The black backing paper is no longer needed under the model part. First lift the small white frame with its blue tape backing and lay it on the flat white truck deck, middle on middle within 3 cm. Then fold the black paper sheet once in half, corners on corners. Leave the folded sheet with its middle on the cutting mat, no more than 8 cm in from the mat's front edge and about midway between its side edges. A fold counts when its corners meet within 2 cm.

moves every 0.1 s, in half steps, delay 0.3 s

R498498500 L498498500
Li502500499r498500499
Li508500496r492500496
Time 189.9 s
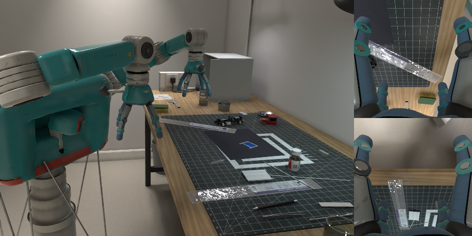C518 R477570443501600500555499583126t500427623i572500623m500572623r428500623e426529392 L521566547501600499444500417126t500573623i573500623m500427623r427500623e480535603

Li514500492r486500492
Li519500488r481500488
Li514500491r486500491
Li511500492r489500492
Li505500496r495500496
Li503500497r496500497
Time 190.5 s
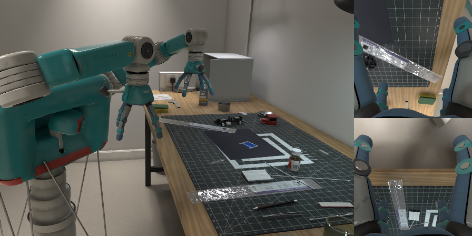C518 R476570443501600500555499583126t500427623i572500623m500572623r428500623e426529392 L521566547501600499444500417126t500573623i588500614m500427623r412500614e480535603

hold
hold
L500496502i501500500
L503496505
L506498509498498498500
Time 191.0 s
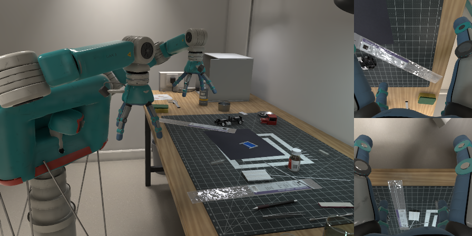C518 R476570443501600500555499583126t500427623i572500623m500572623r428500623e426529392 L521566547501600499444500417126t500573623i595500609m500427623r403500608e480535603

L508498511
L511498512496498499500
L513500516496496499500
L516500519496496499500e499512506
L516502519496496501500e501516506
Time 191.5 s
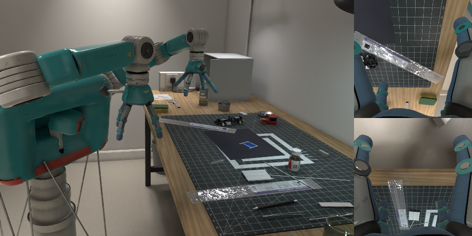C518 R476570443501600500555499583126t500427623i572500623m500572623r428500623e426529392 L523566549501600498445499416126t500573623i596500608m500427623r403500608e480535604

L521502520494496499500e501516506
L521506522494496499500e498516509
L523508524494496499500e500520508
L525510523494498501500e503522505
L527512523492498502500e503522505
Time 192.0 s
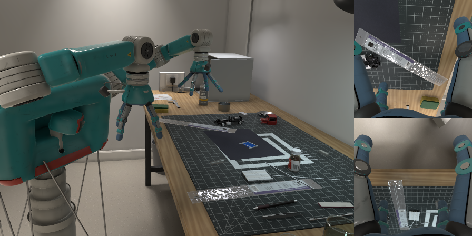C518 R477570442501600500555499583126t500427623i572500623m500572623r428500623e426529392 L528567554502600493449495414126t500573623i596500609m500427623r403500608e480539606

L527516523492498502500e503526505
L527520521492498502500e507528503
L528522519492498502500e510528500
L532526514490500502500e514530497
L531528510490502502500e517532494
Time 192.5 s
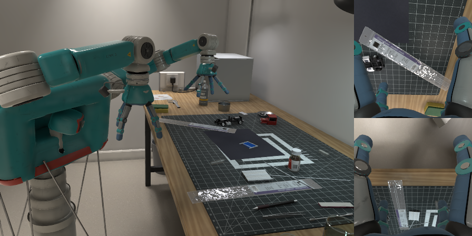C518 R476570443501600500555499583126t500427623i572500623m500572623r428500623e426529392 L535572560501599486451488414126t500573623i596500609m500427623r403500608e480544607

L531530504492504502500e522532489
L530532498495504503500e525530484
L531534493495506503500e525524482
L532534489495508503500e525524481
L531532483495510503500e530524475
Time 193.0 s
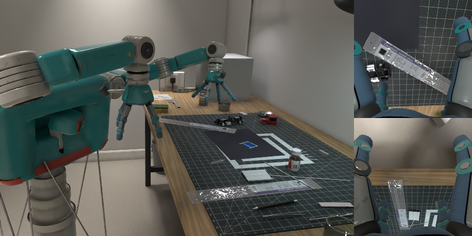C518 R476570443501600500555499583126t500427623i572500623m500572623r428500623e426529392 L544580562498598478450480416126t500573623i596500609m500427623r403500608e485553606

L530530475496510503500e533520471
L531526471498510500500e532516469
L530522469500512500500e530510467
L528518466502514500500e529502465
L527514464502514500500e533502460
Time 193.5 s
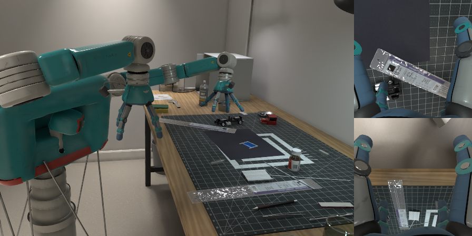C518 R477570443501600500555499583126t500427623i572500623m500572623r428500623e426529392 L553590557492596475444475421126t500573623i596500609m500427623r403500608e493559599

L527508464504514499500e530498459
L525504464505514497500e530492459
L524498466505514497500e523486463
L524494466507514496500e520486461
L522490469509512494500e519484463
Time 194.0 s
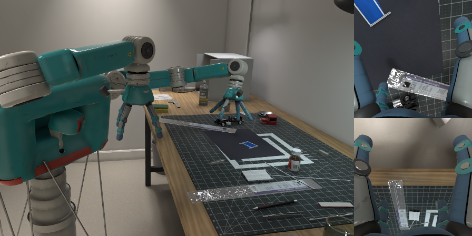C518 R477570443501600500555499583126t500427623i572500623m500572623r428500623e426529392 L561594547489597478434477429126t500573623i596500609m500427623r403500608e502560589

L521486471509512494500e517480464
L519482475509512494500e513476467
L518480478509510494500e512476469
L517476482509508492500e511478473
Re500500500 L513476485507508492500e507478476
